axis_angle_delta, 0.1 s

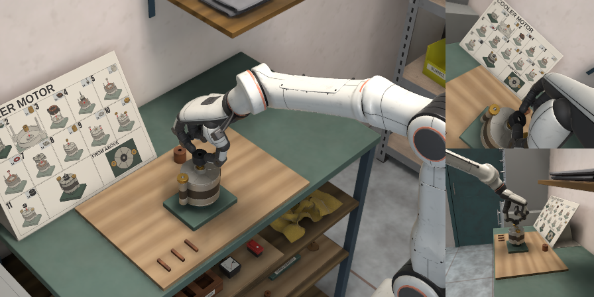R 646 -14 169, 2 -2 -100, 100 1 2, 14, tips 24 41 154, 25 90 157, 9 64 89, -15 61 80, -31 59 73. Camera -165 944 1325, 46 -59 -67, -78 -63 2

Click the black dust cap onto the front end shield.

position: 0.0 0.0 -0.8; rotation: 0.48 -0.86 0.17 0.1; gripper: 0.0; thumb: 0.2 1.0 -0.4; index: 0.1 -0.9 -0.4; middle: 0.0 -0.1 0.0; ring: 0.0 0.0 0.0; little: 0.1 0.0 0.0
